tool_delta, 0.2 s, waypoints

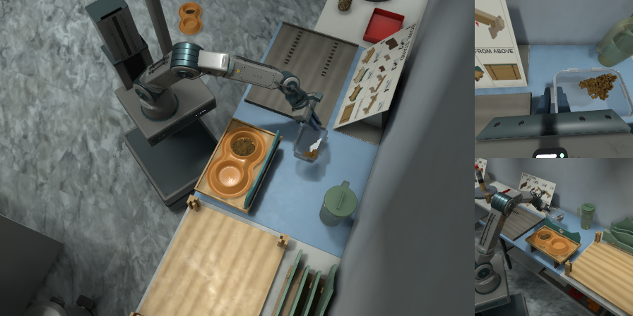R 247 1360 704, 54 77 -35, -40 -13 -91, 12. Base. Camera 1502, -3 92 39, 100 4 0

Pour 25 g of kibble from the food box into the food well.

R470493538500500500488 B500500500
